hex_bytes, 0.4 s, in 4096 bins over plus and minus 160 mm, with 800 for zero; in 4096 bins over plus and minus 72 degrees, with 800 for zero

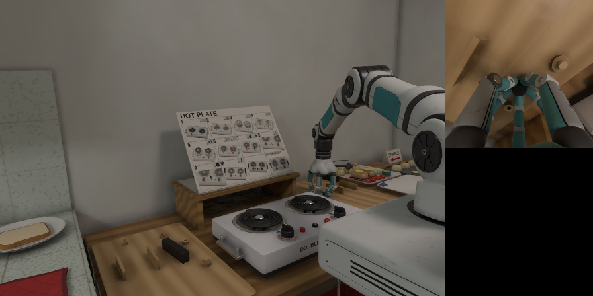R 391 420 1168, 0 100 0, -95 0 -31, 22, tips 0 -17 147, 18 -6 146, 12 16 146, -12 16 147, -18 -6 147. Base. Camera 446, -1 18 98, 100 5 0

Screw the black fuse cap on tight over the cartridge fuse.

88F879565800809795F40800800800800800800800800800800800800800800800800800800
